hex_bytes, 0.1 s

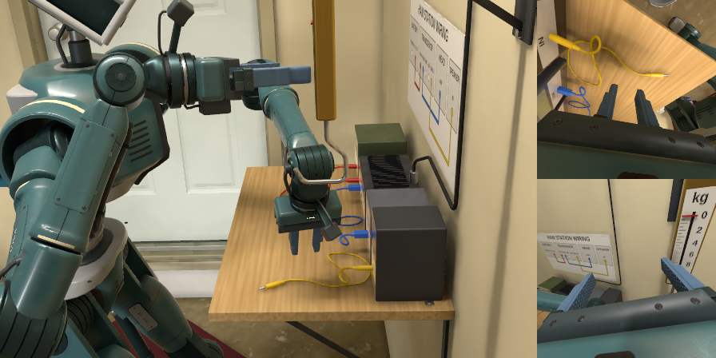R 9 189 762, 95 7 29, 30 -17 -94, 110. L 32 568 968, -6 93 36, -99 0 -16, 30. Base. Camera 655, -3 40 91, 100 6 0

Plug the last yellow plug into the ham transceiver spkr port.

8008008008008008000007E18598277287F35DFB95800800800
